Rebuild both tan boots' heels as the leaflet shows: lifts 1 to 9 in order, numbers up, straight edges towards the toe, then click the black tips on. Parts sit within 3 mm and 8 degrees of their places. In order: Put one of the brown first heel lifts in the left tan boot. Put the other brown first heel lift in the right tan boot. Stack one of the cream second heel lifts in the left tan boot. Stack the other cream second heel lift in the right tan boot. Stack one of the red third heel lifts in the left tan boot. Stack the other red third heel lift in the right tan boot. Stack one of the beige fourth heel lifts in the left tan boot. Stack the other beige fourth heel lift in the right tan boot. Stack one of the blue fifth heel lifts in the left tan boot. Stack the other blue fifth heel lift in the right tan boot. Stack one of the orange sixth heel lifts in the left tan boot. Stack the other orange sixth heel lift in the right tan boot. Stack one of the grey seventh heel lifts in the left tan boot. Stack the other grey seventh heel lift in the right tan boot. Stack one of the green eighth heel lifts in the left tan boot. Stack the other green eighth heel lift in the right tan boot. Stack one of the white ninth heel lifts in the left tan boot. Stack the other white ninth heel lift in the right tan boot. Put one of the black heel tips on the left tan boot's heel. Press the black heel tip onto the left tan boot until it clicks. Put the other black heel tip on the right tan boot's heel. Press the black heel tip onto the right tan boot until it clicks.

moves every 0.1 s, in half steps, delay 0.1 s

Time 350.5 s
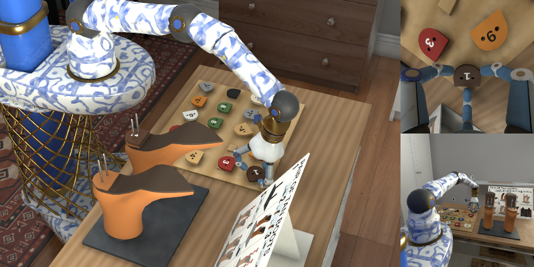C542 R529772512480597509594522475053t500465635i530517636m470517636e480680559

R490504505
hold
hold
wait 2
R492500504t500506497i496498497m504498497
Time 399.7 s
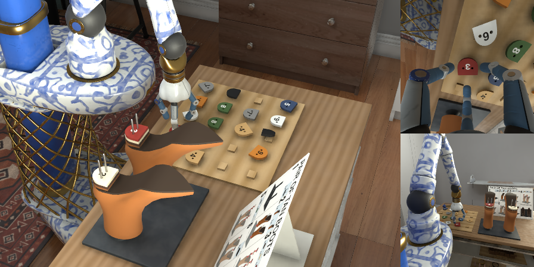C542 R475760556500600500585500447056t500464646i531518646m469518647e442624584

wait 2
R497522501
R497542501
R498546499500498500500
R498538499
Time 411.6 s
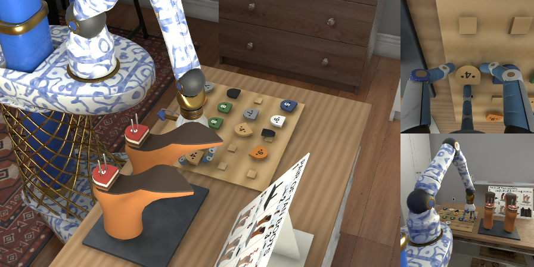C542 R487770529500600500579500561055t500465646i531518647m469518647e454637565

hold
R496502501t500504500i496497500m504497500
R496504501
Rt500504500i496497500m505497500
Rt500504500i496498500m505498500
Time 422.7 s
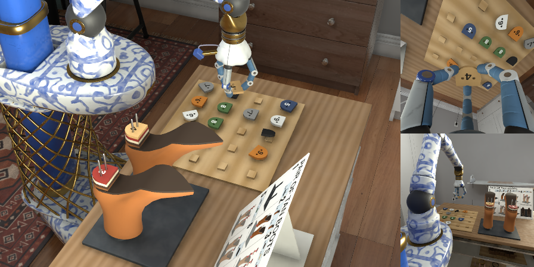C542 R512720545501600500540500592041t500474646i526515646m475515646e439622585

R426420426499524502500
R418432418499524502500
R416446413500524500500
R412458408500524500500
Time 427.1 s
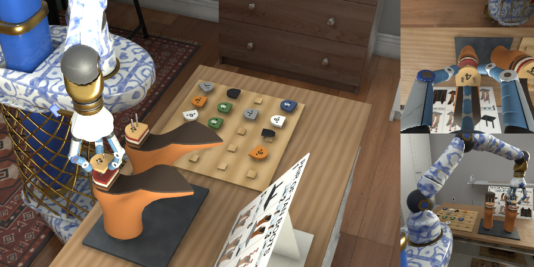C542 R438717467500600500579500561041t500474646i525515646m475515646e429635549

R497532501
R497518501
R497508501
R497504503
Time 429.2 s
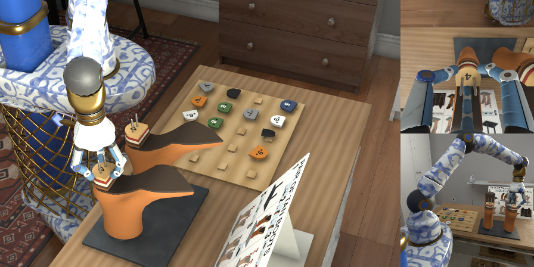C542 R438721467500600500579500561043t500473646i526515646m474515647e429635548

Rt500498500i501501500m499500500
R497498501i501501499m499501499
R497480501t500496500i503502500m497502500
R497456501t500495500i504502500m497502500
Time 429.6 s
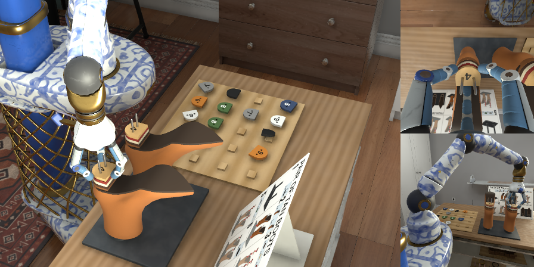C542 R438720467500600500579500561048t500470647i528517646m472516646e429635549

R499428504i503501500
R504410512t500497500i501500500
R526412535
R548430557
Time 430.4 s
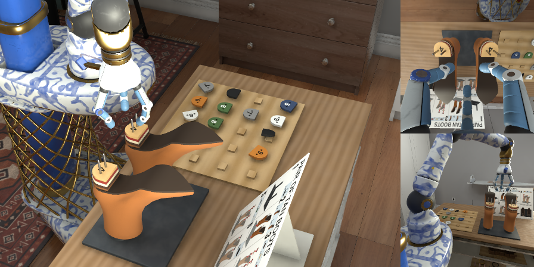C542 R454696486500600499579501561055t500465647i531518646m469517647e428625565

R573532600e529494538
R569542598
R563552598
R560558595
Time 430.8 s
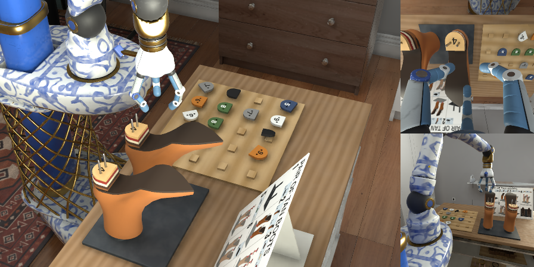C542 R470704507500600499579501561055t500465647i531518646m469518647e427620578

R557564592
R553572591
R546580586
R543588583
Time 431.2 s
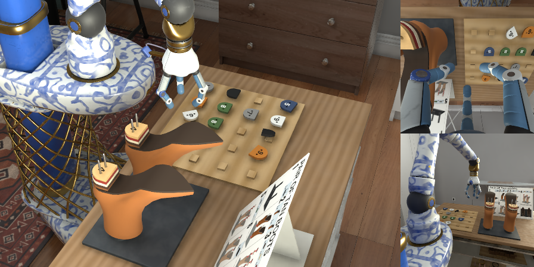C542 R483718526499600499579501561055t500465647i531518646m469518647e428619584

R539596575
R534600567
R527606556
R519604543
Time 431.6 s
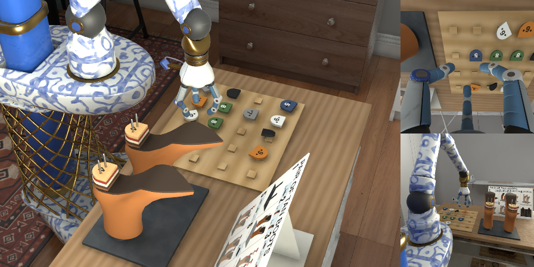C542 R492742543499600499579501561055t500465647i531518646m469518647e440623584

R510590527
R505572517e576548478
R500550506e562540481
R499532502e546534484
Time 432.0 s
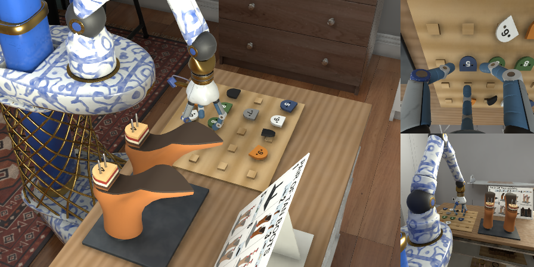C542 R494757547499600500579501561055t500465647i531518646m469518647e449628581

R498516499e535528485
R496508499e530524487
Re529520491
R497502501
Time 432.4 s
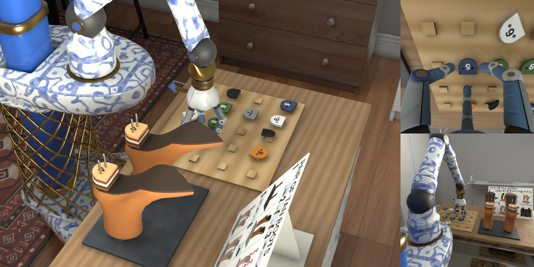C542 R494761547500600500579500561055t500465647i531518646m469518647e452630580

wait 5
R498500499
hold
hold
hold
R497520501
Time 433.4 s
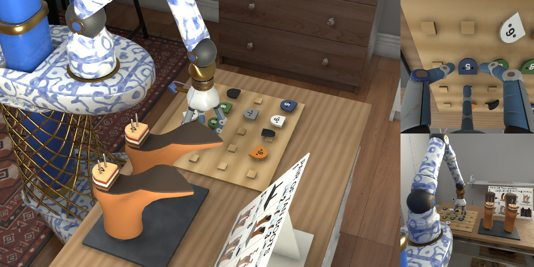C542 R494761547500600500579500561055t500465647i531518646m469518647e452630580

R498540499
R500546500
R498538499
R497522501
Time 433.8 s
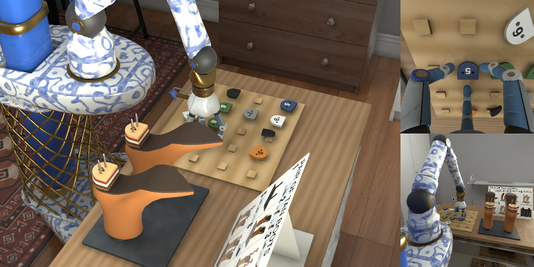C542 R494767547499600500579501561055t500465647i531518646m469518647e456633577

hold
hold
hold
R498502499t500505500i496498500m504498500
R498504499i492495500
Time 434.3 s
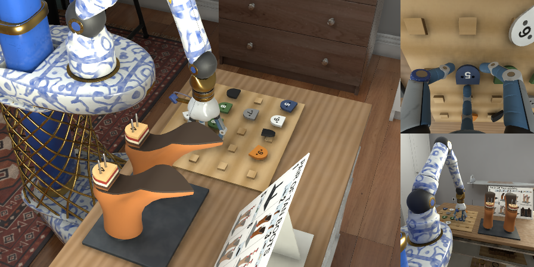C542 R494770547500600500579500561055t500465647i531518646m469518647e458635576

Rt500505500i496498500m504498500
R496502501t500505500i496498500m504497500
Rt500505500i497498500m504497500
R497498501t500502499i497498499m504498499
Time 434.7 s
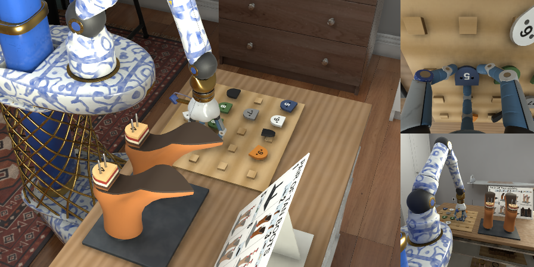C542 R494770547500600500579500561044t500471647i525515646m473515647e458635576

R497480501t500508497i490494496m511494496
R497456501t500514494i483490492m518490492
R494424498t500515494i481489491m519489491
R494400494
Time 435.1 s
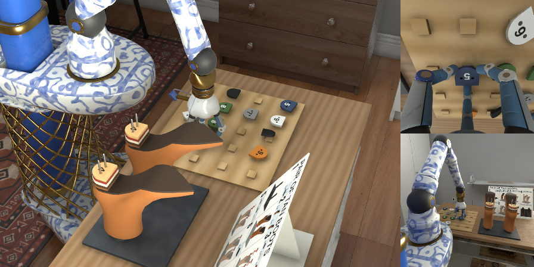C542 R494763547500600500579500561040t500472646i524513646m475515646e452630580

R489384488i482490492
R488376481
R480374472
R473378461
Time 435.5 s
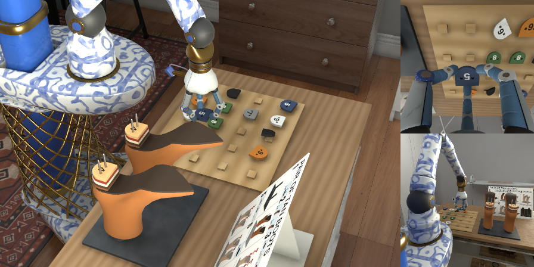C542 R493739544500600499579500561040t500473646i524513646m475515646e436621586

R467384450
R459392441
R449402429
R439416421
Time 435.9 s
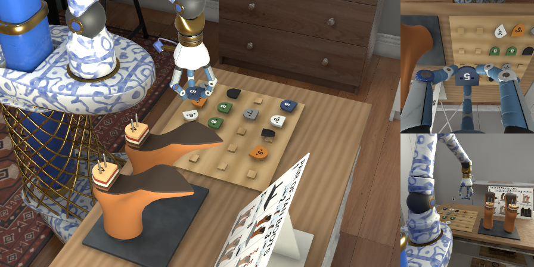C542 R486714533500600500579500561040t500473646i524513646m475515646e425617587

R424436414499502502500
R414456413
R406480416
R406502423
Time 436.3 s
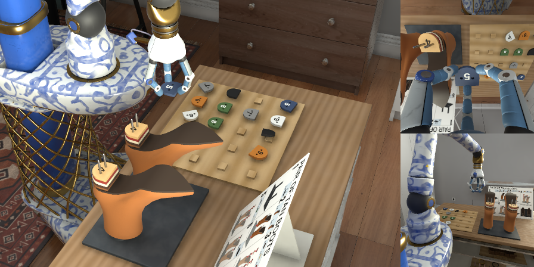C542 R470702515500600500580500560040t500473646i524513646m475515646e422617584

R419520440
R438528459i481491492m518488492
R461526478
R477520488
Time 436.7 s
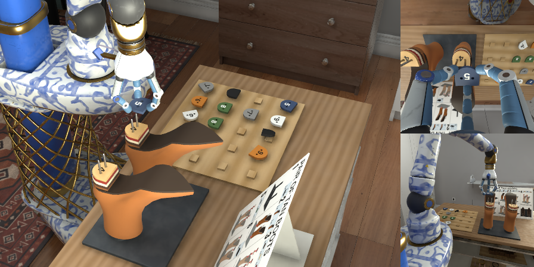C542 R456705504500600500580500560040t500472646i523513646m475515646e422618580

R487514495
R492510497
hold
R496502501
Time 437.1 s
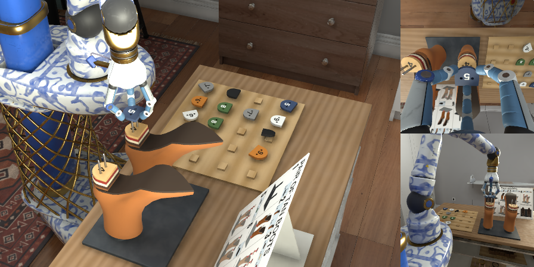C542 R453708502500600500580501560040t500472646i523514646m474514646e423619578

hold
hold
R497502501499498497500i483491492m519489491
R497506503
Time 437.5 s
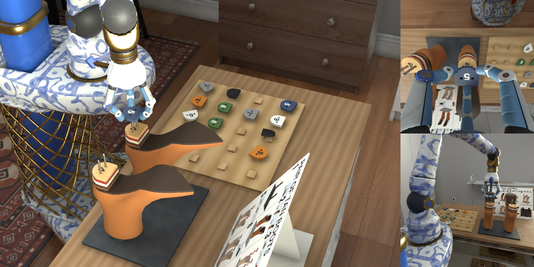C542 R453708502500600499580501560040t500472646i523514646m474514646e423619579

R497508503
R497510501
R498510499
R496508501
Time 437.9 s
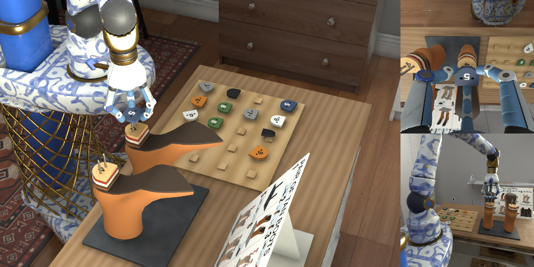C542 R453710502501600499579500561040t500472646i523514646m475514646e423619578

hold
hold
hold
R497516501
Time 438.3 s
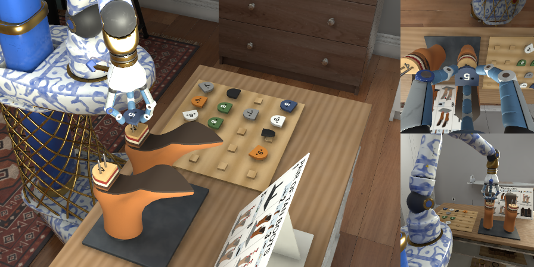C542 R453711502501600499579500561040t500472646i523514646m475514646e423619578

R497532501i483490492m520490491
R498538499e541518474
R496534501e541518474
R497526501
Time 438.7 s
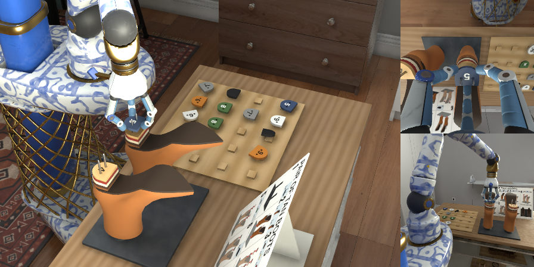C542 R453717502501600499579500561040t500472646i523513646m475515646e425620577

R497518501
hold
hold
hold
Rt500510497i486493495m515492494
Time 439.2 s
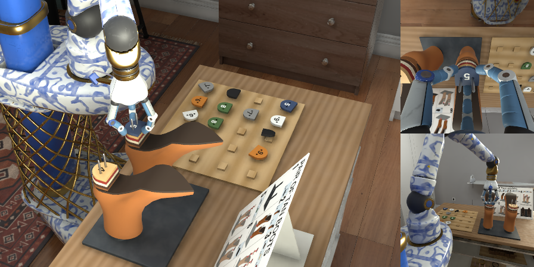C542 R453719502501600499579500561041t500472646i524513646m475515647e426620576

R496500501t500504499i495498499m505497499
Rt500499500i501500500m499500500
Rt500499500i501500500m499501500
Rt500498500i501500500m499501500
R498496499t500498500i502501500m499501500
R497478501t500496500i505503500m497502500
R497456501t500496500
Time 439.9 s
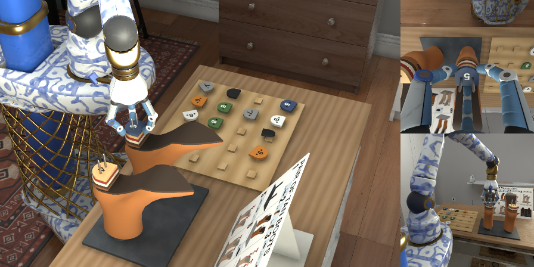C542 R453718502501600499579500561046t500469646i526515646m472516647e425620577

R506438506m498501500
R523434514
R555448532500502500500t500499500
R583470548500504500500
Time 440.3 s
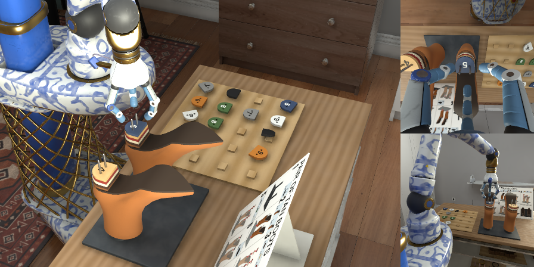C542 R455707503501600499579500561053t500466646i530517646m470518647e423618580

R602492559500504500500
R608508566503504499500
R610518568503506499500
R606524571501506498500
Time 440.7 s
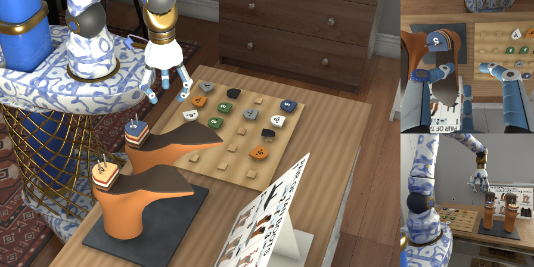C542 R476704515500600499581501559054t500465646i530517646m470518647e426618583

R603530574501506498500
R603534576501506498500
R601538576501506498500
R598540577501506498500
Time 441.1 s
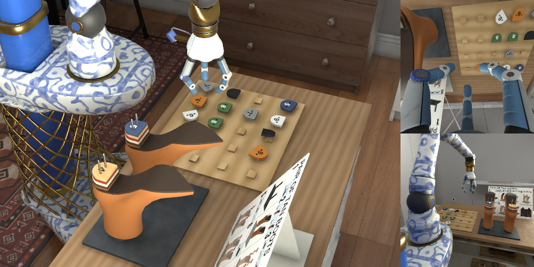C542 R503711532500600499584501554054t500465646i530517646m470518647e438622585

R594542577501506498500e601548503
R595546580501506498500
R590550580501506498500
R586552581501506498500
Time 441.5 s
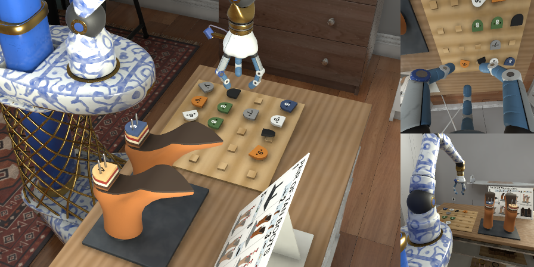C542 R524720549500600499586500550054t500465646i530517646m470518647e452628589

R584556582501506498500
R581562583501504498500
R577568582501504498500
R574574579501504498500
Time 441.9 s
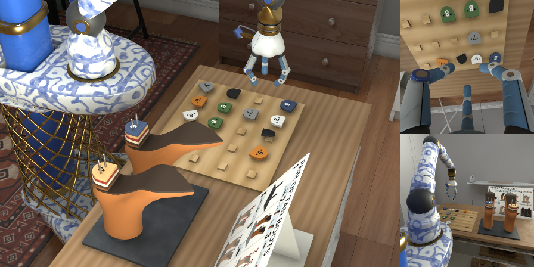C542 R540731564499600500588501547054t500465646i530517646m470518647e463636592

R565580574
R555586566
R538580549
R523570531
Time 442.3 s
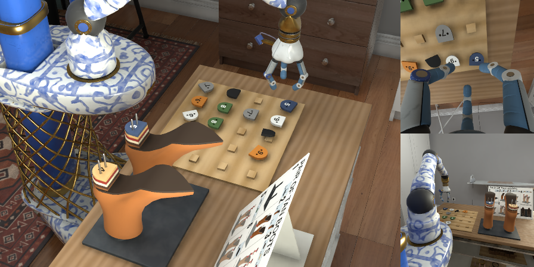C542 R555748580499600500589501545054t500465646i530517646m470518647e477650597

R510550514
R501532504
R497518501
R496510501
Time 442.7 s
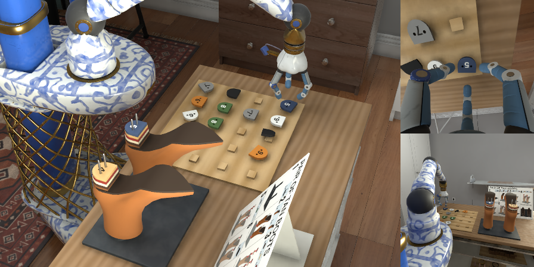C542 R559760585500600500589500546054t500465646i530517646m470518647e482658599

hold
hold
hold
R494522498
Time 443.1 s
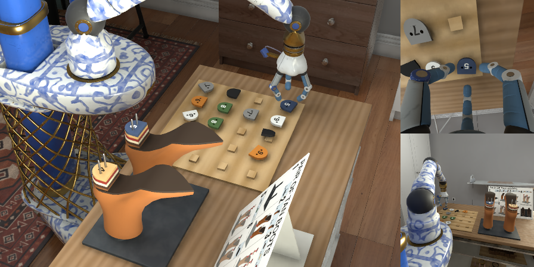C542 R559761585500600500589500546054t500465646i530517646m470518647e482658599

R493544495e532564494
R494550498
R496540501
R494522500
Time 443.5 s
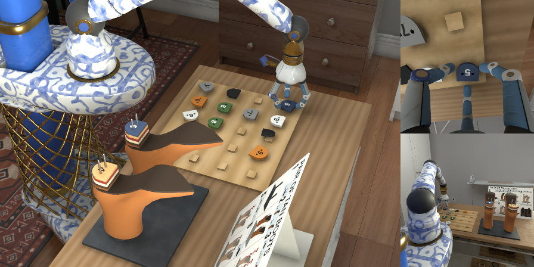C542 R558770584500600500589500546054t500465646i530517646m470518647e484663599

R494508500
hold
hold
R496502501t500505500i496498500m505497500
hold
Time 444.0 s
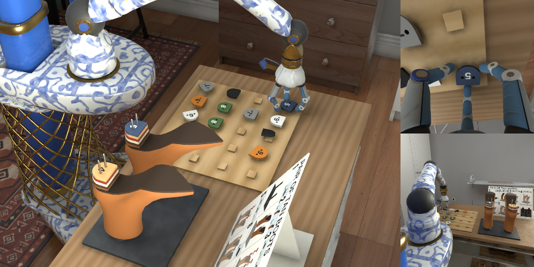C542 R558771584500600500589500546052t500466646i529517646m471517647e485664599

R497502501t500505500i496498500m505497500
Rt500505500i496498500m505497500
R496502501t500505500i496498500
R496498501t500505498i493496498m507496497
R496480501t500510496i486492494m514491493
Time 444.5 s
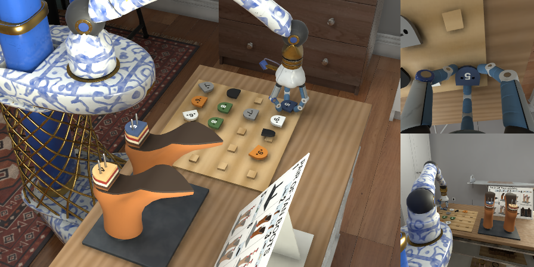C542 R558771584500600500589500546043t500471647i526515647m475515647e485664599

R494454500t500515494i480489491m520488490
R491422497t500514494
R486398493500498500500
R478384484i482490492
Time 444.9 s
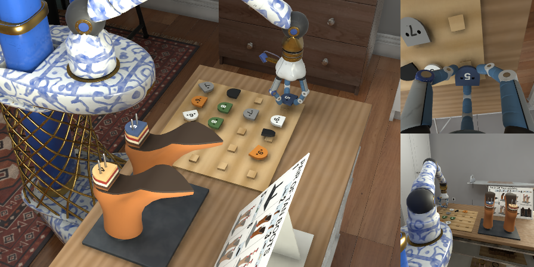C542 R558762584500600500589500546040t500472646i525514646m476514646e482658599

R469380474499498502500
R459382465499496502500
R449388457
R439396445500496500500
